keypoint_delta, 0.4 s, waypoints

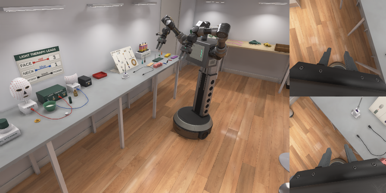R 159 526 2046, -41 89 -22, -48 0 88, 42. L 361 527 1668, -41 88 -23, -48 0 88, 42. Base. Camera 909, 1 49 87, 100 -1 0

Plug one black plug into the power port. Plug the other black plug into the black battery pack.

R499500501500499501500500501 L499500502500500499500500499 B563493377
